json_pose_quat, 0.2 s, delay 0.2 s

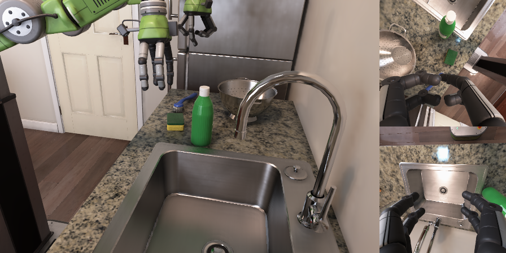R 581 -102 454, 12 -20 -97, -4 98 -21, 85, tips 18 -55 148, 18 47 148, -18 47 148, -18 -47 148. L 606 271 483, 0 -15 -99, -84 -54 8, 0, tips 0 0 147, 18 -11 108, -18 -11 108, -18 11 108. Camera 770 -736 671, -15 88 -46, 98 19 4
{"right": {"position": [0.581, -0.102, 0.454], "rotation": [0.059, -0.028, 0.992, -0.104], "gripper": 0.085, "thumb": [0.018, -0.055, 0.148], "index": [0.018, 0.047, 0.148], "middle": [-0.018, 0.047, 0.148], "ring": [-0.018, -0.047, 0.148]}, "left": {"position": [0.606, 0.271, 0.483], "rotation": [0.063, 0.875, -0.478, 0.036], "gripper": 0.000, "thumb": [0.000, 0.000, 0.147], "index": [0.018, -0.011, 0.108], "middle": [-0.018, -0.011, 0.108], "ring": [-0.018, 0.011, 0.108]}}

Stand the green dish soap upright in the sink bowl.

{"right": {"position": [0.568, -0.051, 0.421], "rotation": [0.149, -0.044, 0.977, -0.147], "gripper": 0.098, "thumb": [0.018, -0.057, 0.147], "index": [0.018, 0.057, 0.147], "middle": [-0.018, 0.057, 0.147], "ring": [-0.018, -0.057, 0.147]}, "left": {"position": [0.626, 0.252, 0.473], "rotation": [0.079, 0.636, -0.762, 0.099]}}
